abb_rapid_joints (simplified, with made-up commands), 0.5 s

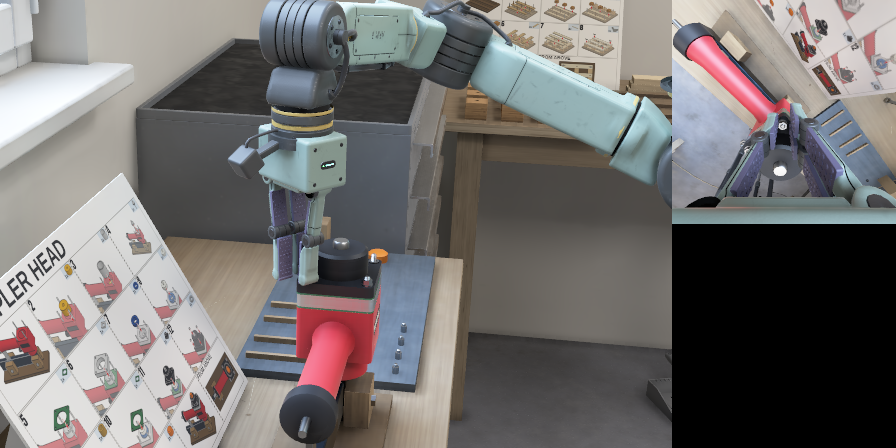R joints 25 112 -85 82 -69 98 25, 752 180 200, 0 0 -100, 56 -83 0, 15. Torso joints 601. Base. Camera 842 1220 628, -11 -93 -34, -99 11 3
MoveAbsJ [24.9,111.6,-84.5,81.7,-69.1,98.0,25.5], v10, fine, tool0;
g_MoveTo 14.8;
Set_torso [601.0];
Set_base [0.0,0.0,0.0];

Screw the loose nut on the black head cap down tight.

MoveAbsJ [24.4,108.8,-81.1,82.5,-72.1,100.7,-12.5], v30, fine, tool0;
g_MoveTo 7.8;
Set_base [0.1,0.0,0.0];
